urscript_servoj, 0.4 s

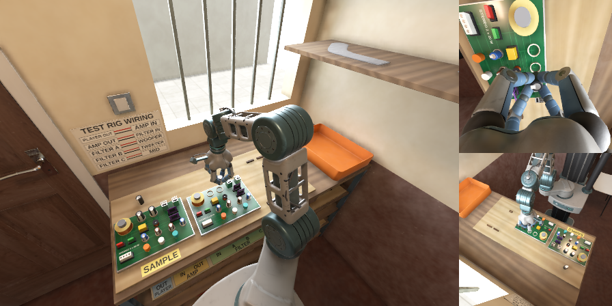R joints 52 -61 12 110 1 58 58, 509 -82 111, -1 -1 -100, 64 -77 0, 18, tips 0 -16 157, 19 0 157, 0 21 158, -18 0 158. Torso joints 573. Base. Camera 16 125 713, 67 -35 -65, -46 -89 0
servoj([0.9108, -1.0583, 0.2093, 1.9188, 0.0128, 1.0193, 1.0153])
rq_move(227)
set_thumb([0.000, -0.016, 0.157])
set_index([0.019, 0.000, 0.157])
set_middle([0.000, 0.021, 0.158])
set_ring([-0.018, 0.000, 0.158])
set_torso([0.573])
set_base([0.000, 0.000, 0.0000])

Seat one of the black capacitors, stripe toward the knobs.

servoj([0.9042, -1.0545, 0.2117, 1.9185, 0.0011, 1.0130, 1.0482])
rq_move(250)
set_thumb([0.000, 0.001, 0.148])
set_index([-0.005, 0.001, 0.142])
set_middle([-0.001, -0.007, 0.142])
set_ring([0.009, 0.001, 0.142])
set_base([0.000, 0.000, -0.0004])
